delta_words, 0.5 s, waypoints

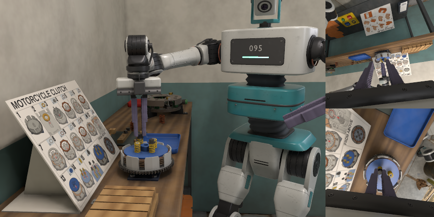R -75 256 906, 0 100 0, 99 0 15, 13. L 331 199 784, -83 50 26, -30 0 -95, 40. Base. Camera 1196, 0 20 98, 100 2 0

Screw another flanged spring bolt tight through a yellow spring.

R right 0 cw 2 open 11 L away 1 B499500500
